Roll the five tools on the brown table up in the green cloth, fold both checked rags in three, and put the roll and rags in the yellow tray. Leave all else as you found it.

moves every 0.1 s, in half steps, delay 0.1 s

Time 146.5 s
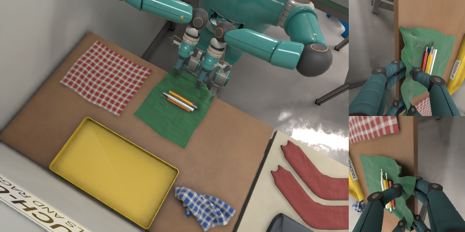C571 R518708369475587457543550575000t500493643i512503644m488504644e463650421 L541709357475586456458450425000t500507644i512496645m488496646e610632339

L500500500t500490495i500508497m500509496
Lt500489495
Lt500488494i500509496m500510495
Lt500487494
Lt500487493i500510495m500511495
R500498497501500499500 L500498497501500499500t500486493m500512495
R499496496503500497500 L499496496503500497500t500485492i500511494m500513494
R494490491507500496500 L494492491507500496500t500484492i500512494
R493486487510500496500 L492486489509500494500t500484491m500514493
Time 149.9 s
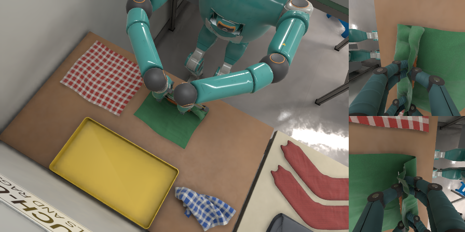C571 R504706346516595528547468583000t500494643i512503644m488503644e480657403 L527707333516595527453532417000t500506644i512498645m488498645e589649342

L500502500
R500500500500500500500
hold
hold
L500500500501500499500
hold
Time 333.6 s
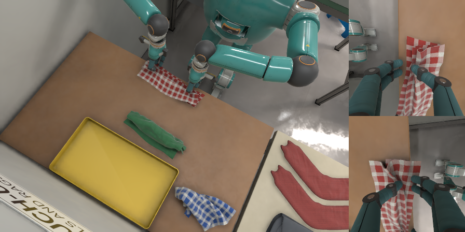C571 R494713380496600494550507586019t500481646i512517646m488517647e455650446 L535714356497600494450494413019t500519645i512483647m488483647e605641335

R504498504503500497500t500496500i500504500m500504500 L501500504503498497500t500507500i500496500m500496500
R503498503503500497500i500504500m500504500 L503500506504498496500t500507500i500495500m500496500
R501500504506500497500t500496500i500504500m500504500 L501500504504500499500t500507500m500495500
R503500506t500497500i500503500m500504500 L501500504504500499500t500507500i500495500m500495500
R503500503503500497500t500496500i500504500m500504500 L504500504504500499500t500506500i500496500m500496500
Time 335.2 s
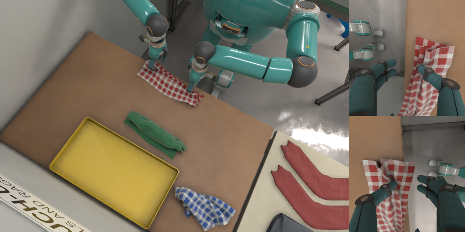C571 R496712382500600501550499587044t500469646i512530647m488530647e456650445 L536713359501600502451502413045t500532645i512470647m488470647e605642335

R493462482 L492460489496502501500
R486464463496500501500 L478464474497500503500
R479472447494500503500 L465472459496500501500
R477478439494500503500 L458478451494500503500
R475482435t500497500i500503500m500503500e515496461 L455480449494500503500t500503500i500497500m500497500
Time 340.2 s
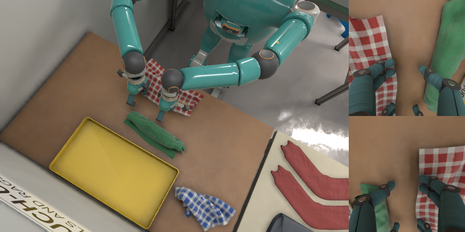C571 R476713341496600492549509587050t500466645i512533646m488533647e466656420 L506714325494599490451488414050t500534645i512467646m488467646e582651347

hold
hold
hold
R501502504 L500502503m500499500
R504502510 L504502507
R507502513 L504502510i500500501m500499501
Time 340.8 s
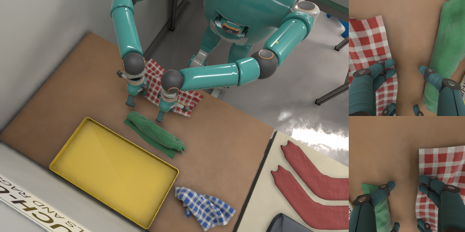C571 R476713341496600492549509587049t500466645i512532646m488532646e467656419 L505714325494599490451488414049t500534645i512467646m488468646e582651347

R508502511i500501501m500501500 L506504509
R507502513 L506504509m500498501
R507504513 L506504509
R507504513i500502500 L506504509m500496501
R507504513m500501500 L506504509i500497501
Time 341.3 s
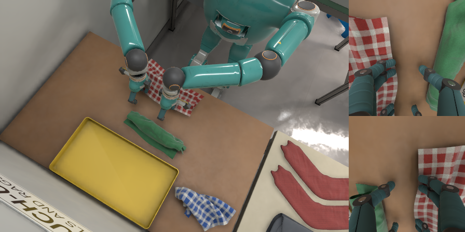C571 R478713344496600492549509587049t500466645i512531647m488532646e465656422 L507714327494599489451488414048t500534645i512469646m488469646e584650345

R507502513i500504500 L507504510
R507502513i500504501m500502501 L507504510m500495501
R507504513 L506506509
R506504511i500503501 L504504510i500497500
R507504513 L506504511m500495500
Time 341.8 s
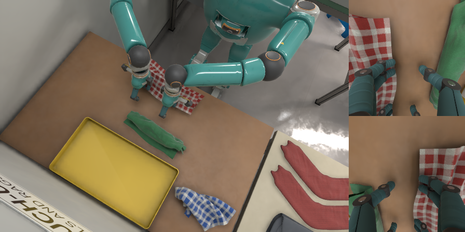C571 R480713348496600492549509587050t500466645i512533646m488533647e463656425 L508714330494599490451488414049t500534645i512468647m488468647e586649344

R507504513m500502500 L506506509i500497500
R507504513 L506504509i500497500
R507504513 L506504509
R507504513 L506504509
R507504513 L506504509
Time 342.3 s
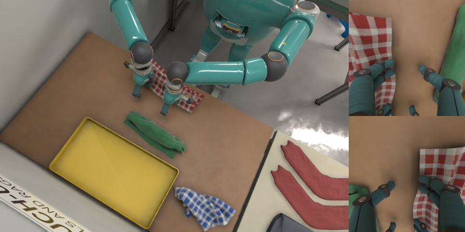C571 R482713351496600492549509587050t500466645i512533647m488533647e462656427 L510714332494599490451488414051t500534645i512466646m488466646e587648343

R507504513 L506504509m500498501
R506504511 L506504509i500499501
R504504507
Lm500498501
L500506500
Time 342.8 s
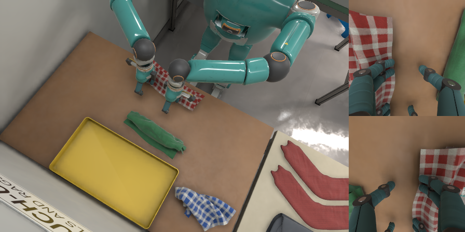C571 R483713354496600492549509587050t500466645i512533647m488533647e461656429 L511714335494599490451488414051t500534645i512467647m488466647e589647342

hold
R499502499 L499506499m500498501
R493502490 L496504493m500498501
R488502479 L492504486
R485502473m500499500 L489504480m500499500
R485502473 L489504480m500501500
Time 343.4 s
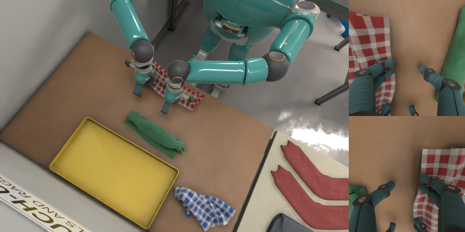C571 R482713351496600492549509587052t500466645i512535647m488534647e461656428 L510713333494599490451488414052t500534645i512466647m488465647e588648343

R485502473 L490502481i500501500
R485500473i500499500 L489502480
R485500473 L489502480i500501499m500502500
R485500473 L489500483i500501499
R485500473i500498500 L489500483i500501499
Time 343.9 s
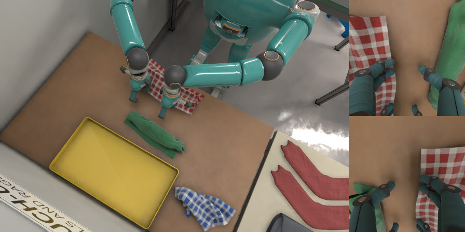C571 R478713345496600493549509587051t500466645i512535647m488533647e464657423 L507714328494599490451488414051t500534645i512466647m488466647e585650344

R485500473500500500500 L489502483
R486500474i500498500 L489502483
R488500476 L490502481m500501499
R492500486
L497502497
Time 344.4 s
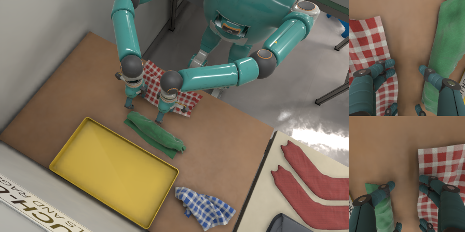C571 R474713338496600493549508587050t500466645i512533647m488533647e468658417 L505714323494599490451488414049t500534645i512467646m488468647e581652347

hold
Lm500499500
R500500500 L500500500
R500494500 L500494500i500500501
R500484503 L501486501m500499501
R503474511496500501500 L511474506497500503500
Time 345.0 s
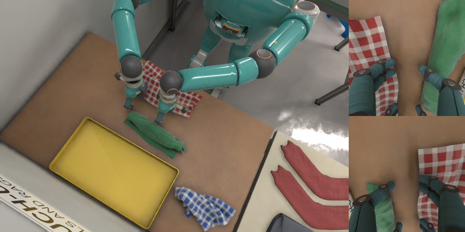C571 R474712338496600493549509587050t500466645i512533647m488533647e468658417 L505714323494599489451488414050t500534645i512467646m488467646e581652348

R505472523491500506500 L521470510493500504500
R508478537484502510500 L537474515486500508500
R511484548479502512500 L551484520480500511500
R515490558476500515500 L559490526479500512500
R518492561474500517500e466484583 L559494532477500514500
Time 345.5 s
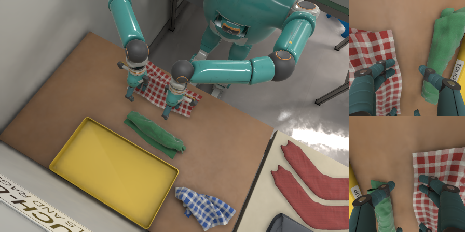C571 R476706345489598481549521585050t500466645i512533647m488533647e462654428 L512707326488597479452476416050t500534645i512467647m488467647e593643340

R522498560473500515500 L553498537476500515500
R528504560473500515500 L548504546476500515500
R526510555474500514500 L538510547476500512500
R526514547479500512500 L531514546477500511500
R521512536484500510500 L521510536484500510500e497488506
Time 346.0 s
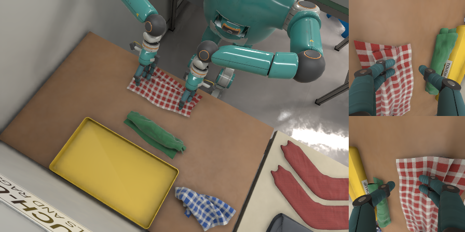C571 R481706360475587458544549575050t500466645i512533647m488533647e454652448 L525707336476587458457451424050t500534645i512467647m488467647e607635337

R514506523489500506500 L514508523491500506500
R508504511 L506504511496500501500
hold
L500500500500500500500
hold
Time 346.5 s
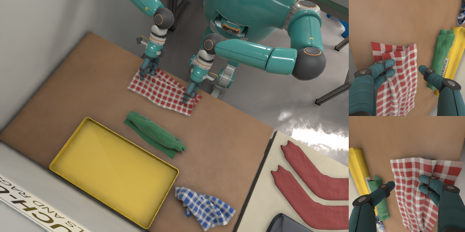C571 R485707366471582450541558571050t500466645i512533647m488533647e453653453 L528708342471582450459442429050t500534645i512467647m488467647e606634337

hold
Lm500500499 B494500500
B480500500
B467500500
Lm500499500 B463500499
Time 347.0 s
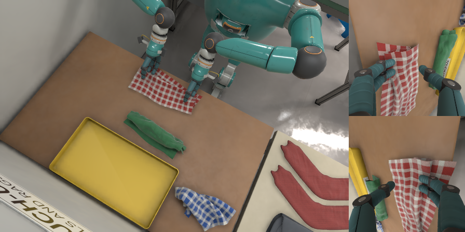C571 R487708370472582451541557571050t500466645i512533647m488533647e455653455 L530709345472582451459443429049t500534645i512467647m488468646e608634340

B470500499
B486500500
hold
hold
hold
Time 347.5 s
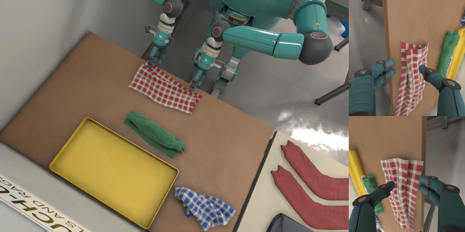C571 R492708379472582450541557571050t500466645i512533647m488533647e461653466 L536708355471582450459442429050t500534645i512467647m488467646e614634351

hold
R501498501
hold
hold
hold
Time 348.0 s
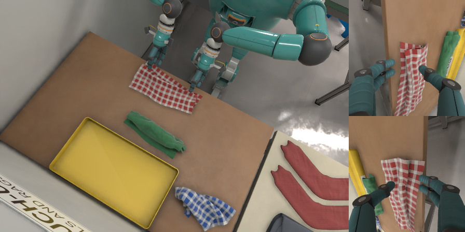C571 R492707379472582450541557571050t500466645i512533647m488533647e461653466 L536708355471582450459442429050t500534645i512467647m488467646e614634350

R504508507497500503500 L506514511496500501500t500502500i500498500m500498501
R507514513491500506500t500506499i500495499m500496499 L512530521491500506500t500504500i500496500m500496501
R508518517489500506500t500503500i500496500m500497500 L515538527490500507500m500496500
R508516514489498506500t500506499i500495499m500495499 L514534526491500506500t500503500i500496500
R506516509t500515497i500488498m500488498 L510530516494500503500
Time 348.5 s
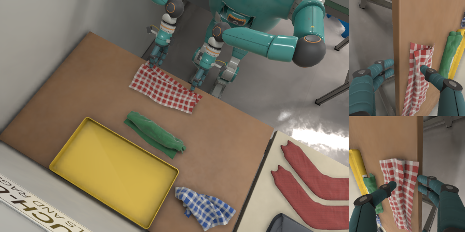C571 R493710382469578445539563567044t500470645i512530647m488531646e460655467 L538714359469578446461437432056t500537645i512464647m488464647e611637350

R501516504t500504500i500495500m500496500 L506526509t500502500m500498500
R500514500t500501501m500497501 L503524503m500499500
R500514500t500501500i500498500m500498500 L501520501t500501500e493506501
R500512500t500498501i500501501m500500501 L497514497
R500506500 L494504491
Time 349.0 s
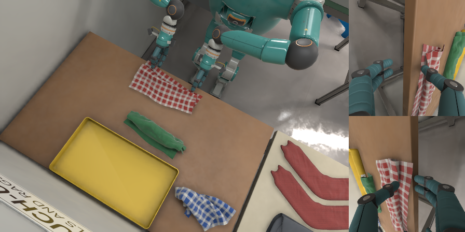C571 R494714382469577444538564566030t500477644i512523646m488524646e460657468 L539721361468577444462436434060t500539645i512462647m488462646e608641350

R500504500 L494500489
R500506500i500501500 L494500489
R500506500 L493500490
R500506500 L492500489
L493500487
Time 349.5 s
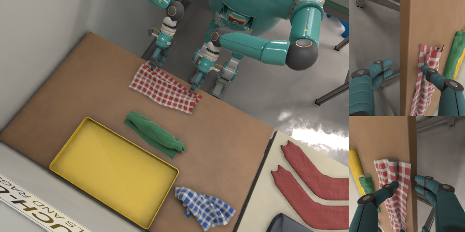C571 R494716382469577444538564566033t500475645i512524647m488525647e460658467 L537721358468577444462436434060t500539645i512462647m488462646e609641350

R499506499 L494500489
R499508499
R500510500 L499502499
hold
hold
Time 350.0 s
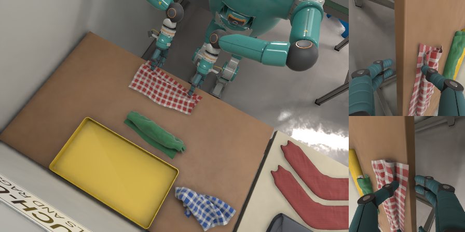C571 R494718382468577444538564566033t500475645i512525647m488525647e460659467 L536721356468577444462436433060t500539645i512462647m488462646e609642350

hold
R500502500
R499504499 L500502500
R500504497501502501500 L499502499
R500504497 L499504499
hold
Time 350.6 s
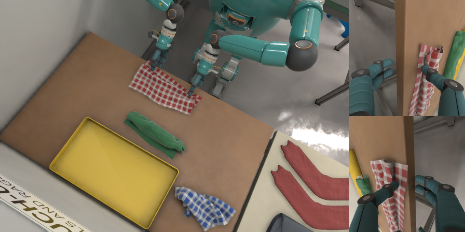C571 R494718382468577445538564567033t500475645i512525647m488525647e460659466 L536721356468577444462436434060t500539645i512462647m488462646e609642350

hold
hold
R501500501 L501500501
R501502504499498499500 L503502503499500499500
R501504507 L503504503
L501506501
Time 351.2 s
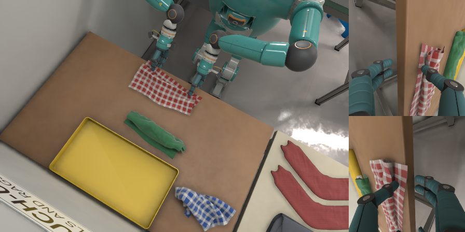C571 R494719382468576444538564566034t500474645i512525647m488525647e460660467 L537722356468576444462435434060t500540645i512462647m488462646e609642350

R501500501t500502499i500498499m500498499 L501504501t500498500i500502500m500501500
Rt500506499i500495499m500495499 L503502503t500491499i500507499m500506499
R501500501t500502500i500498500m500498500 Lt500495500i500504500m500504500
Rt500509498i500494499m500493499 L501500504t500498500i500501500m500501500
R500502503t500501500i500500501m500500501 L503500506t500490499i500506499m500506500
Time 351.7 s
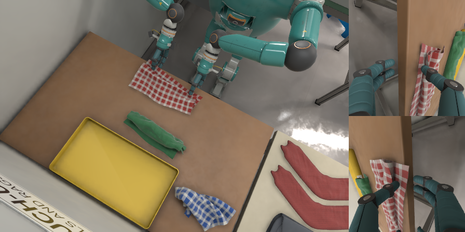C571 R494719383468576444538565566029t500476645i512522646m488522646e460660467 L537722357468576443462435434055t500539645i512467647m488466646e608642350

Rt500507498i500495499m500495499 Lt500497500i500502500m500503500
R500502503t500499501i500501501m500501501 L501498504t500495500i500504500m500505500
R501500501t500506499i500496499m500495499 Lt500493500i500504500m500504500
R501500501t500499500i500501500m500501500 L503498503t500497500i500503500m500502500
R501500501t500508498i500494499m500494499 L503498503t500499500i500501500m500500501
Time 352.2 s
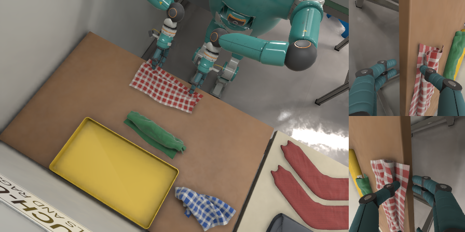C571 R494718383468576444538565566023t500478645i512518646m488518646e460659467 L537721358468576443462435434047t500535646i512471646m488471646e608642350

Rt500502501i500499501m500500501 L501498504t500492498i500506499m500505499
R500500503t500504499i500498499m500497499 L501498504t500496500i500503500m500503500
Rt500511496i500493497m500492497 L501496504t500489500i500504500m500505500
R500500503t500502499i500499500m500499500 L503498503t500496501i500503501m500504501
Rt500507498i500496499m500496499 L501498501t500493500i500504500m500504500
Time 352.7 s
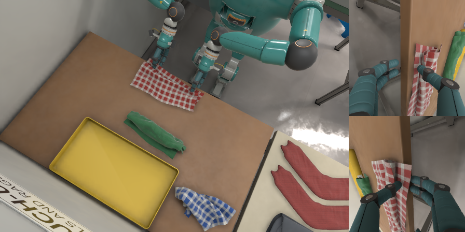C571 R495718384468576444538565566013t500482644i512513644m488512645e460659468 L538720359468576444462435434037t500529646i512476646m488475646e608641350

R501502501t500496502i500502502m500503502 L503500503t500497499i500501500m500501500
R501500501t500502500i500500501m500499500 L503498503t500489497i500506498m500506498
Rt500510497i500494498m500494498 L503498503t500496500i500503500m500503500
R500498500t500503501i500499501m500500501 L503498503t500491500i500504500m500504500
R501500501t500500501 L501498504t500497501i500503501m500503501
